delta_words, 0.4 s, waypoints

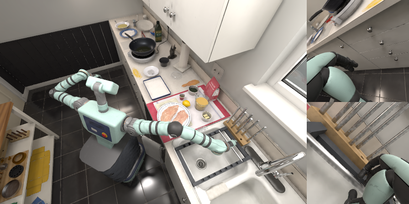R 489 976 328, 33 94 8, 90 -34 28, 15, tips 14 20 91, 14 59 91, 5 37 60. L -581 945 963, 0 100 0, -43 0 -90, 81, tips 13 10 103, 18 -89 104, 3 -89 105. Base. Camera 1906, -4 80 60, 100 5 0

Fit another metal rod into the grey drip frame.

R left 44 up 99 near 37 tipaway 14 cw 8 tipright 3 open 1t500500500i500501500m500500501 L right 0 B500500500
